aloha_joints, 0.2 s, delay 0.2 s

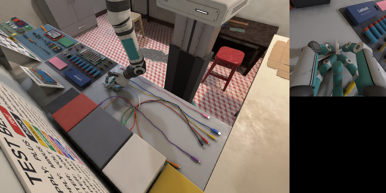R joints 9 85 109 34 -62 128, 482 -189 19, 51 -58 -63, -86 -37 -36, 23, tips 0 -29 146, 28 -9 147, 6 7 147, 12 -17 93, -9 -3 146. Torso joints 940. Base. Camera 717 393 669, -40 -44 -80, -72 70 -3
[0.148, 1.479, 1.907, 0.598, -1.083, 2.235, 0.15, 0.000, -0.029, 0.146, 0.028, -0.009, 0.147, 0.006, 0.007, 0.147, 0.012, -0.017, 0.093, -0.009, -0.003, 0.146, 0.940, 0.000, 0.000, 0.000]

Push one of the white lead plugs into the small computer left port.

[0.265, 1.453, 1.980, 0.314, -1.148, 2.417, 0.14, 0.000, -0.029, 0.146, 0.028, -0.009, 0.147, 0.004, 0.005, 0.146, 0.012, -0.017, 0.093, -0.006, -0.002, 0.145, 0.940, 0.000, 0.000, 0.000]
